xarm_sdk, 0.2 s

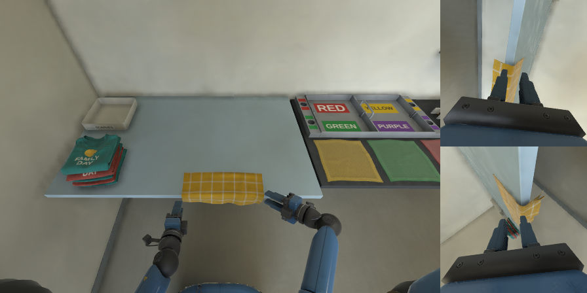R 467 -194 62, 61 71 -36, -50 -1 -87, 27. L 431 162 50, 93 1 -38, 38 0 93, 27. Base. Head 0 50. Camera 107 0 808, 64 0 -77, 0 -100 0
right.set_servo_cartesian([467.3, -194.2, 61.5, -112.4, 20.2, -48.7])
right.set_gripper_position(247)
left.set_servo_cartesian([431.4, 162.4, 49.6, 112.3, -0.3, 90.8])
left.set_gripper_position(240)
base.move(0.0, 0.0, 0.0)
head.move(0.0, 49.9)

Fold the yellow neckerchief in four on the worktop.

right.set_servo_cartesian([460.4, -202.2, 65.3, -112.3, 20.3, -48.6])
left.set_servo_cartesian([422.5, 162.4, 52.3, 112.2, -0.3, 90.7])
base.move(-0.2, 0.0, 0.0)
head.move(0.0, 50.0)
